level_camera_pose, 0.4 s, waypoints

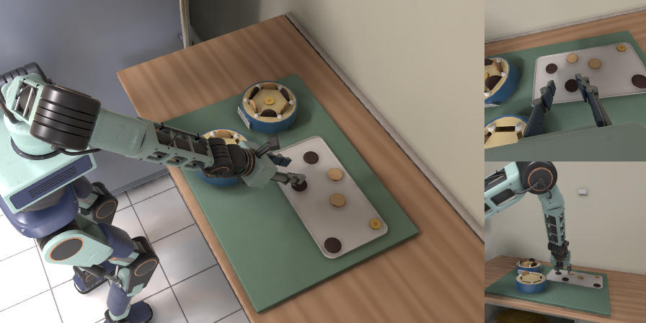R 136 1089 745, 65 67 36, 53 -6 -85, 51. Camera 1180, 1 82 58, 100 -1 0
R534772436565567536553494415051

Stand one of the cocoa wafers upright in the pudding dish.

R538782435572556541549500413051
